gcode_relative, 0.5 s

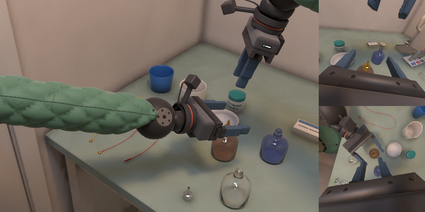R 648 -661 238, 9 24 -97, 94 -35 -1, 36. L 648 -657 128, 12 -96 -26, -99 -12 0, 90. Camera 37 -273 660, 77 -25 -59, -30 -95 3

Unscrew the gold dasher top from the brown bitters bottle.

T2 G91 G1 X6.2 Y-0.2 Z-71.8
